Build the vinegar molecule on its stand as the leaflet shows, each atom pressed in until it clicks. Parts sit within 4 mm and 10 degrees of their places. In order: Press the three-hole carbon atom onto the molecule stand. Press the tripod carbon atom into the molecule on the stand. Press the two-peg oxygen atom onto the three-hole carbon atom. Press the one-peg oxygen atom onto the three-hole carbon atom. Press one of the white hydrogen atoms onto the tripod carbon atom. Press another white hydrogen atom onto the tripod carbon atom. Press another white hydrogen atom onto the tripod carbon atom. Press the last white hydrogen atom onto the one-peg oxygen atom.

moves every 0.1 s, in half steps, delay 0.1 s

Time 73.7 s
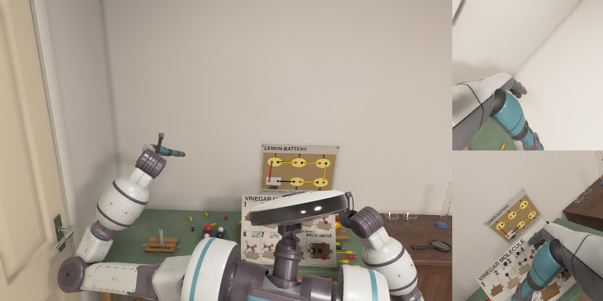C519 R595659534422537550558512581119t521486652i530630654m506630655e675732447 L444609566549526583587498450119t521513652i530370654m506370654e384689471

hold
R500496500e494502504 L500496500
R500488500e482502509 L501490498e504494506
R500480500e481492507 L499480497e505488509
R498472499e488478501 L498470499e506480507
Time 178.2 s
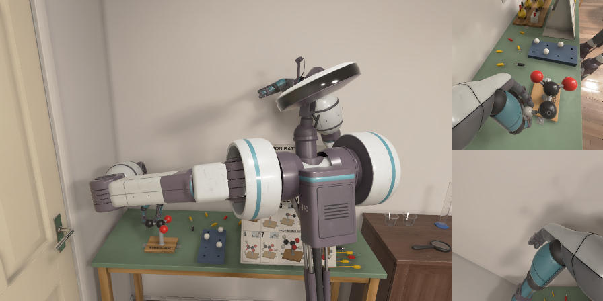C519 R546554617407538501506512599119t521486652i530630654m506630655e641635598 L412705584483585450426456450013t515459652i535425655m508425655e406623493

hold
hold
L501498497
L500500500
L498502504
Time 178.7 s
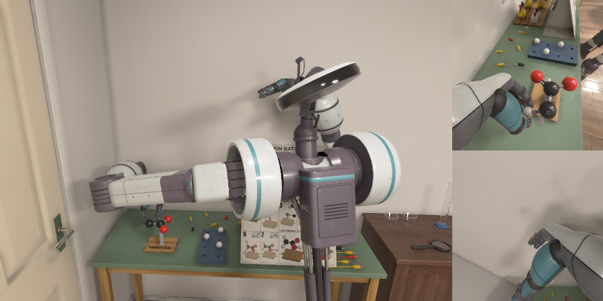C519 R546554617407538501506512599119t521486652i530630654m506630655e641635598 L412705584483585450426456450013t515459652i535425655m508425655e406622493

L497504507
L497504507t505476492i496514495m500515493
L497504507t504480493i497512495m500513494
hold
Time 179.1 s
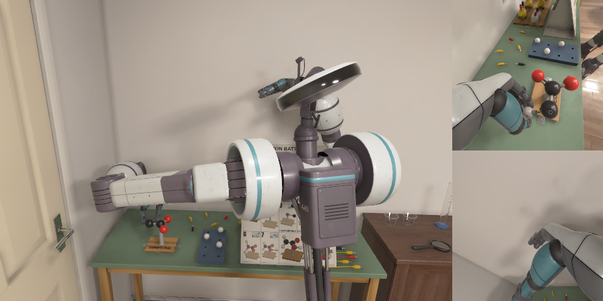C519 R546554617407538501506512599119t521486652i530630654m506630655e641636598 L412706585483585450426456450013t515459652i535425655m508425655e407623495

hold
hold
hold
hold
hold
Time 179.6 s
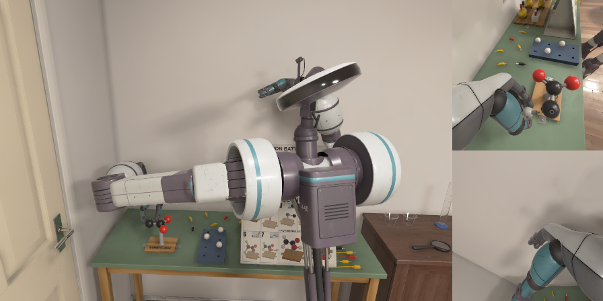C519 R546554617407538501506512599119t521486652i530630654m506630655e641635598 L412706585483585450426456450014t515460652i535426654m508426654e407623495

L500500500502494503500
L502498499505488508500
L502498496505488508500
L502498496507490507500
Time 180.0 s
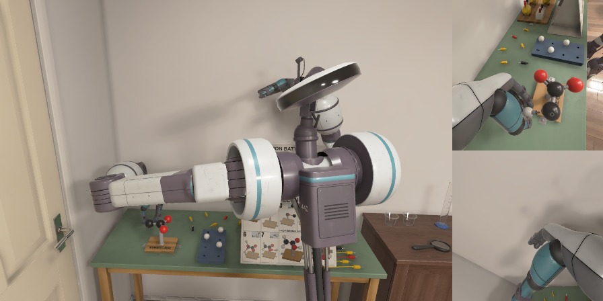C519 R546554617407538501506512599119t521486652i530630654m506630655e641636598 L412706585482585451430454445014t515460652i535426654m508426654e406623493

Lt505478493
hold
hold
Li497512496
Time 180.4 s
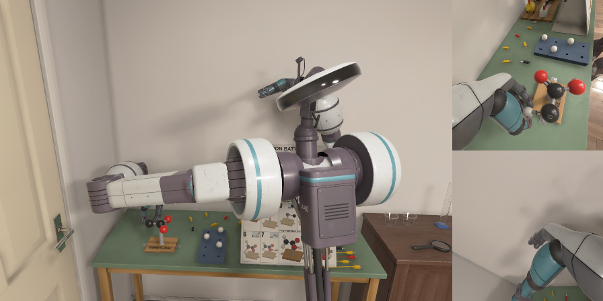C519 R546554617407538501506512599119t521486652i530630654m506630655e641636598 L412706585482586453433454442014t515460652i535425654m508426654e405622490

hold
hold
L499498498
L500498496498500501500
L501496494
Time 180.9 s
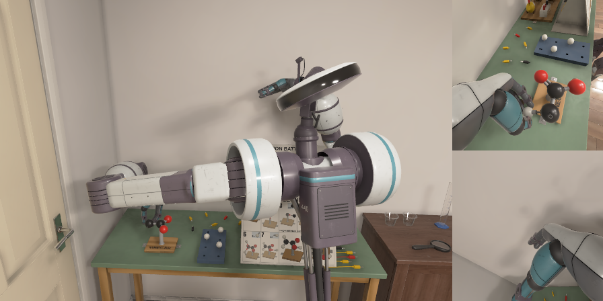C519 R546554617407538501506512599119t521486652i530630654m506630655e641635598 L412706585482586453433454442014t515460652i535425654m508426654e405622490

L502496492
L502496492499500498500
L503496493
Lt504477493i497513495m500513494
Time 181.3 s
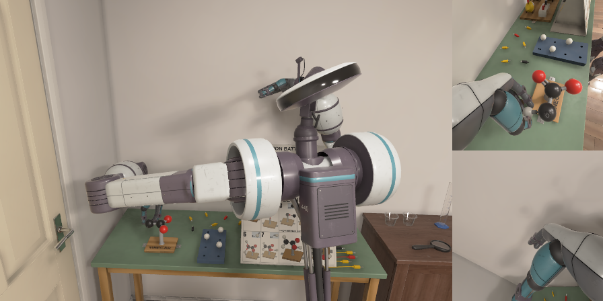C519 R546554617407538501506512599119t521486652i530630654m506630655e641636598 L413705583482586452433454442014t516460652i535425654m508426654e405621489

Lt504479494i497512496
hold
hold
hold
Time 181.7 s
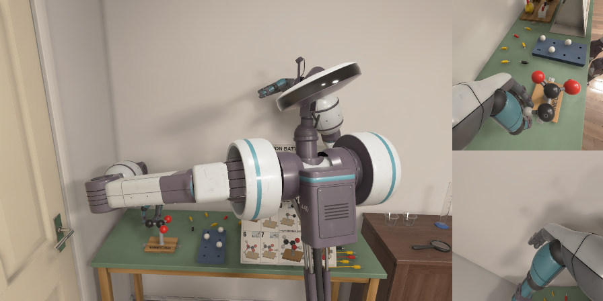C519 R546554617407538501506512599119t521486652i530630654m506630655e641636598 L413704583482586452433454442014t516460652i535425654m508426654e405621489

L501500497
L504498495
L511498491
L514498489
L517496486t506475492i497513495m500514494
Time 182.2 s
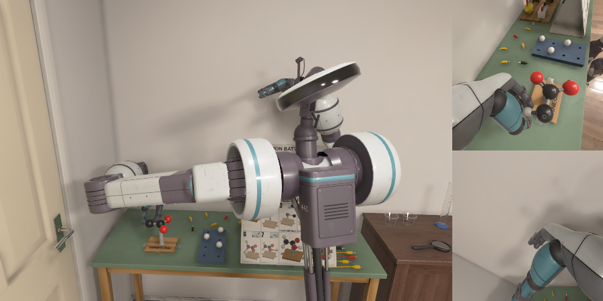C519 R546554617407538501506512599119t521486652i530630654m506630655e641636598 L414704582482586452433454442014t513460652i534427654m508425654e404621488

L517494486t508472490i497514494m500517492
L516496487t512467487
L514496489i497514495
L506496494
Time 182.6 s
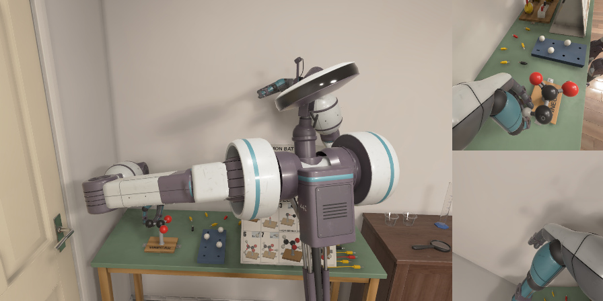C519 R545554618407538501506513599119t521486652i530630654m506630655e641635598 L414704582482586452433453442013t512460652i534427653m508425654e404620487

L497498499t512468488
L493500504
L492502505
L493504504t509471489i497514494m500516493
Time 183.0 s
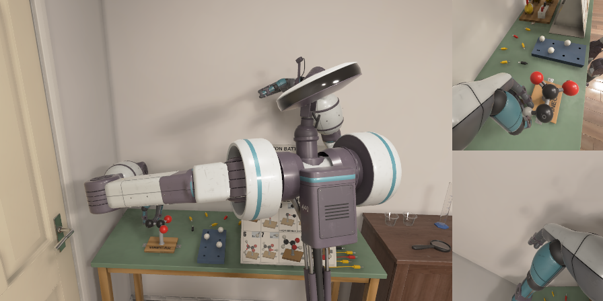C519 R546554617407538501506512599119t521486652i530630654m506630655e641635598 L413704582482586452433454442013t515460652i535426654m508426654e405621488

Lt507476492i497512496m500513495
Lt507472490i496514495m499514494
Lt506469488i496515494m499516493
Lt506468487i496517493
hold
Li496516494m499516492
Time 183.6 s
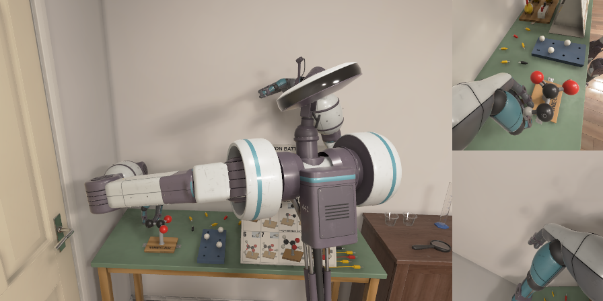C519 R546554617407538501506512599119t521486652i530630654m506630655e641636598 L413704583482586452433454442013t516460652i536426654m509426655e405621489

hold
Lt504475492i496512496m499512495
L497502502t501492498i499504499m500504499
L498502501t500501500i501500500m501500500
L498502501i500499500m501499500
hold
L499500498t500500499i499499500m500499500
Lt500502500i500498500m500497500
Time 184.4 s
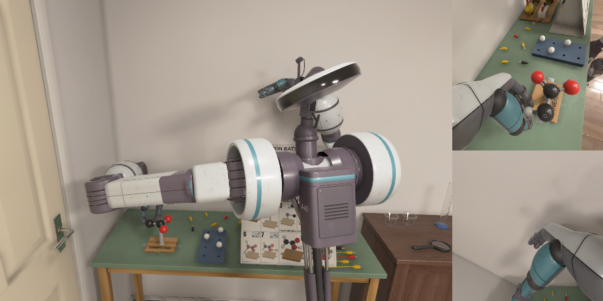C519 R546554617407538501506512599119t521486652i530630654m506630655e641636598 L413704583482586452433454442018t516462653i536423655m509425655e405621488

Lt502506500i499494499m499491499
Lt503507501i499492499m500490499
Lt504504501i498494500m500493500
Li499498501m500499501
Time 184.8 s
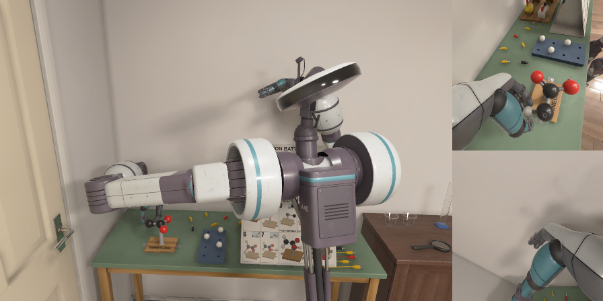C519 R546554617407538501506512599119t521486652i530630654m506630655e641635598 L413704582482586452433454442029t518467653i535418654m509417654e405621488

Lt502502500i499498500m500499500
L500496504t501503500i500498500m500498500
L501492509
L503486515i500499500
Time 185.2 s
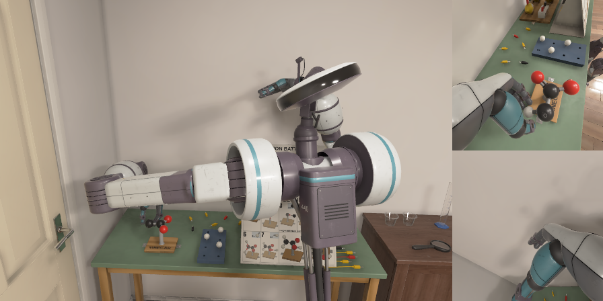C519 R546554617407538501506512599119t521486652i530630654m506630655e641635598 L413704583482586452433454442036t521470653i534414654m509413654e405621488

L504480521
L507470526504504500500
L513464527509508499500
L525456520514512496500
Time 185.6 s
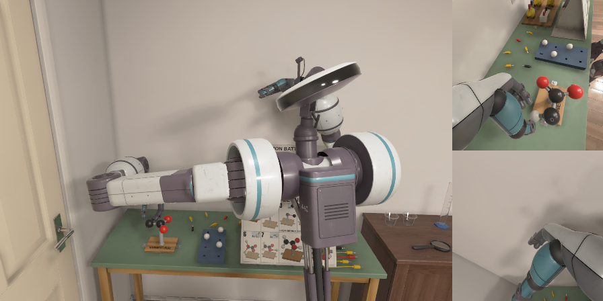C519 R546554617407538501506512599119t521486652i530630654m506630655e641635598 L414698588482587454432455443038t521471653i534413654m509413654e405620491

L536452512519516493500
L548454500523520492500
L559462488525522491500e486478449
L566468477528522492500
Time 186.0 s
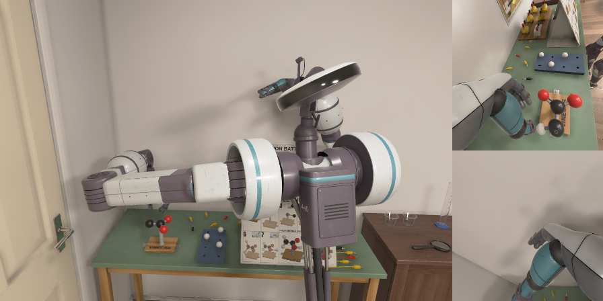C519 R546554617407538501506512599119t521486652i530630654m506630655e641636598 L423689590481593470422467447038t521471653i534413654m509413654e404618487

L569474470527524490500
L570482465527524490500
L570486465527524490500
L571490462527524490500
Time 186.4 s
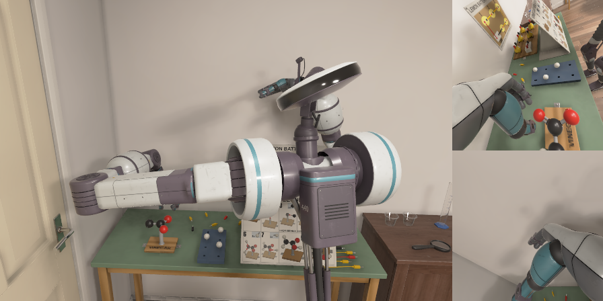C519 R546554617407538500506512599119t521486652i530630654m506630655e642636598 L438684585483598493412482456038t521471653i534413654m509413654e401614474

L569494460526524488500
L568498458526524488500
L569500460528524489500
L569504460528524489500
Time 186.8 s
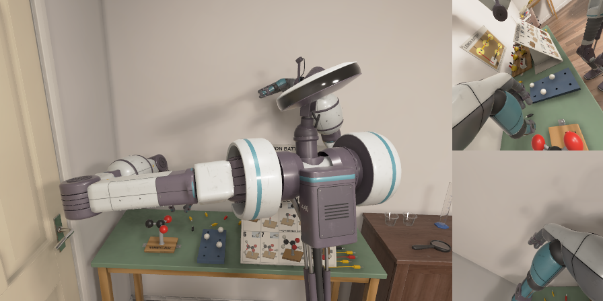C519 R546554617407538500506512599119t521486652i530630654m506630655e642636598 L453682577490598516404495471038t521471653i534413654m509413654e400610461

L568508458527524490500
L567512459527524490500
L567516459527524490500
L564522459527524490500
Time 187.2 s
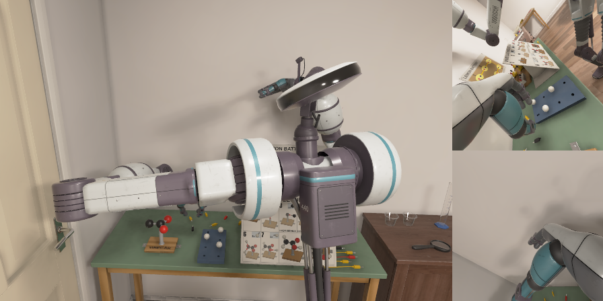C519 R546554617407538501506512599119t521486652i530630654m506630655e642636598 L469684569501593536401506489038t521471653i534413654m509413654e400607451

L565526461527524490500
L562530463527524490500
L559538467527526490500
L554548470527526490500
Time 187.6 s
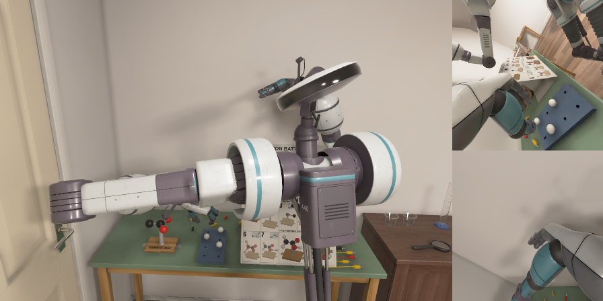C519 R546554617407538501506512599119t521486652i530630654m506630655e642635598 L483689561515583553401513509038t521471653i534413654m509413654e400606446

L549554476527524490500
L537560483525522491500
L527562490522520493500
L519556497517514494500e505540518
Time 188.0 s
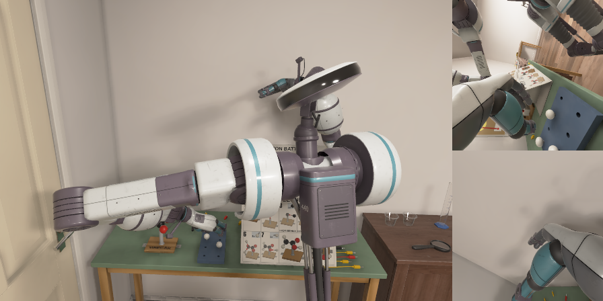C519 R546554617407538501506512599119t521486652i530630654m506630655e642635598 L493701557531571564405516528038t521471653i534413654m509413654e401612447

L512546504511510495500
L506530506
L504518502
L501508502501500502500
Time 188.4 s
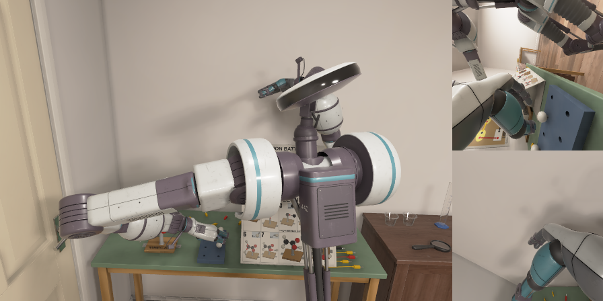C519 R546554617407538501506512599119t521486652i530630654m506630655e641635598 L496710558537565566408516535038t521471653i534413654m509413654e402621451

L500502500
hold
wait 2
L501504502
L502508503501500502500
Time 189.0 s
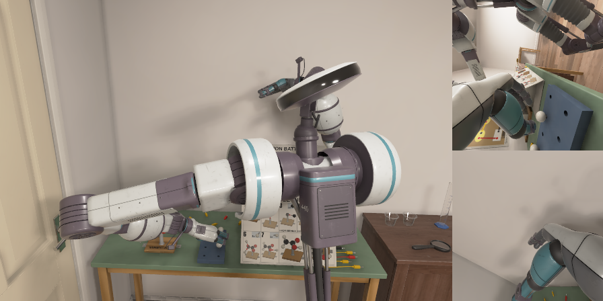C519 R546554617407538501506512599119t521486652i530630654m506630655e641635598 L496710558537565566408516535038t521471653i534413654m509413654e402621451

L503514505502498503500
L504518507503496505500
L504520507
L504520507501498502500
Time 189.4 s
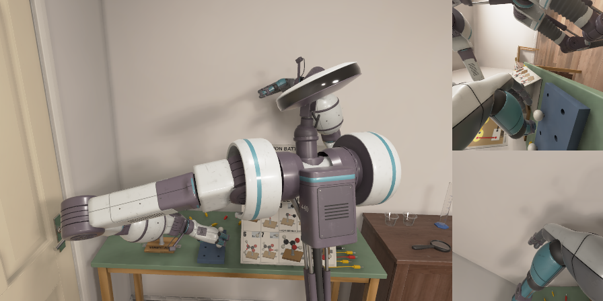C519 R546554617407538501506512599119t521486652i530630654m506630655e641635598 L496713559534565568407513534038t521471653i534413654m509413654e402623452

L503520508
L504518507
L504516507
L504516507
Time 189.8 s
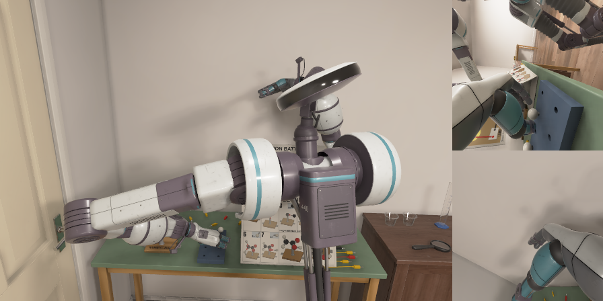C519 R546554617407538501506512599119t521486652i530630654m506630655e641635598 L497717561533565569407512534038t521471653i534413654m509413654e403627454

L502512506
L501508502
hold
L500500500
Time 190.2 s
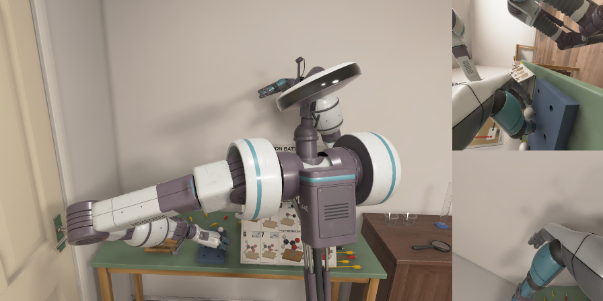C519 R546554617407538501506512599119t521486652i530630654m506630655e641635598 L498720562533565569407512534038t521471653i534413654m509413654e404628455

Lt500498500i500501500m500502500
Lt500495500i500504500m500505500
hold
Lt500495500i500504500m500505500
Lt500496500i500504500m500505500
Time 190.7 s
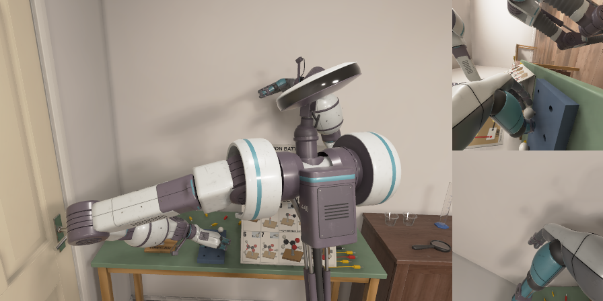C519 R546554617407538501506512599119t521486652i530630654m506630655e641635598 L498720562533565569407512534031t521468653i534416654m509416655e404628455

Lt500496500i500504500m500505500
Lt500496500i500504500m500505500
Lt500496500i500504500m500505500
Lt500501500i500504500m500505500
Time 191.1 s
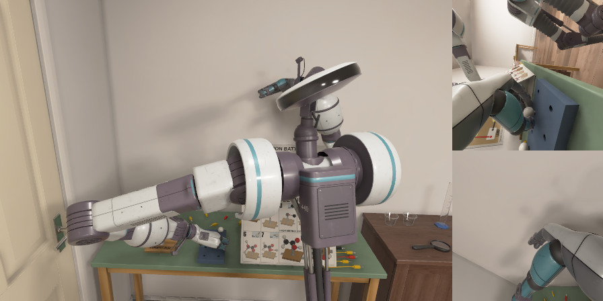C519 R546554617407538501506512599119t521486652i530630654m506630655e641635598 L498720562533565569407512534021t521463653i534421654m509422655e404628455

Lt500499500i499500500m500501500
Lt501495499i499501500m500502499
Lt501491498
Li500503499m500503498
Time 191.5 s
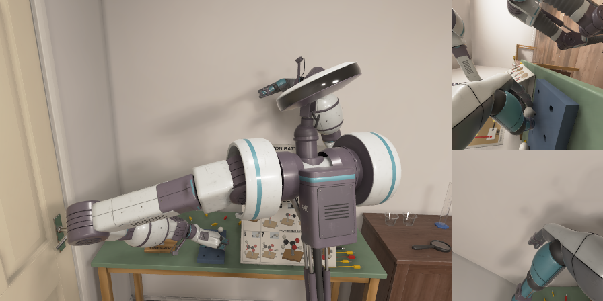C519 R546554617407538501506512599119t521486652i530630654m506630655e641635598 L498720562533565569407512534020t521464654i533422655m509424655e404628455

Lm500504498
Lt500496499i500503499m500504499
Lm500503499
hold
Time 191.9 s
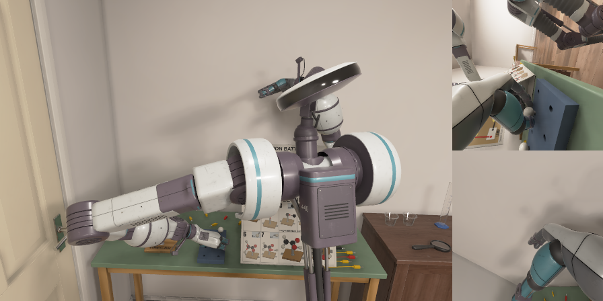C519 R546554617407538501506512599119t521486652i530630654m506630655e641635598 L498720562533565569407512534019t522462653i534422655m509424655e404628455

Lt500493498m500504498
L500496500t501485496i499507498m499507497
L500490500t502477493i498511497m499511495
L500480500t502475492i498512496m499512495
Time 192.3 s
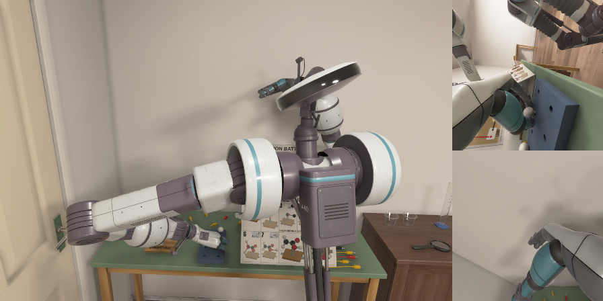C519 R546554617407538501506512599119t521486652i530630654m506630655e641636598 L498719562533565569407512534018t521462653i534422654m509424655e404628455

L500472500501498497500
L497464499500496493500
L495460496499494487500
L493454493497490481500
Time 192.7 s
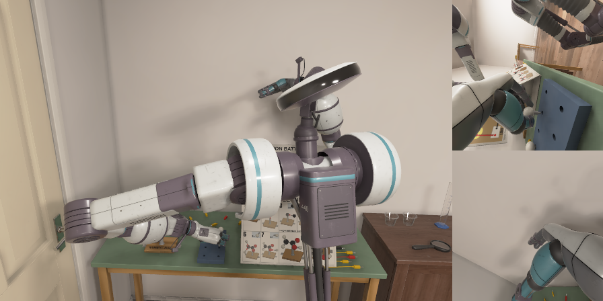C519 R546554617407538501506512599119t521486652i530630654m506630655e641635598 L498714562534564569406515532016t521460653i534423654m509425654e403625453

L490456492497486476500t503473490i498513495m499514494
L492472495499490484500t503470489i498515495m499515494
Lt504467487i497517495m499516493
Lt503470488i497515495m500515493
